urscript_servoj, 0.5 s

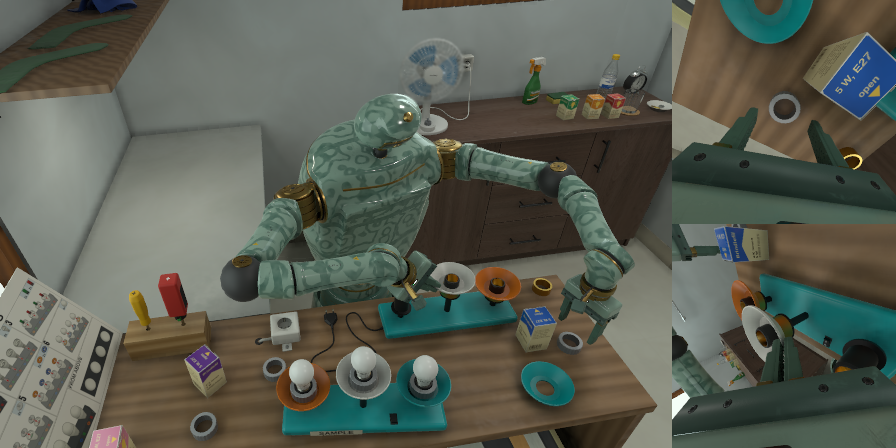R joints 117 48 -99 128 -83 44 -120, 427 -23 142, 0 74 -67, 1 -67 -74, 4. L joints 115 30 -104 64 -110 102 -88, 654 235 75, -1 -2 -100, -100 -1 1, 71. Torso joints 189. Base. Camera 1027 -581 949, -71 35 -61, 47 88 -3
servoj([2.0357, 0.8364, -1.7272, 2.2307, -1.4503, 0.7736, -2.0922]) # right
rq_move(247) # right
servoj([2.0005, 0.5182, -1.8131, 1.1209, -1.9148, 1.7871, -1.5446]) # left
rq_move(91) # left
set_torso([0.189])
set_base([0.000, 0.000, 0.0000])

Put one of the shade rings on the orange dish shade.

servoj([2.0377, 0.8297, -1.7303, 2.2275, -1.4534, 0.7782, -2.0877]) # right
rq_move(246) # right
servoj([1.9091, 0.5289, -1.8063, 1.1384, -1.9345, 1.6858, -1.4768]) # left
rq_move(112) # left
set_base([0.000, 0.000, 0.0002])
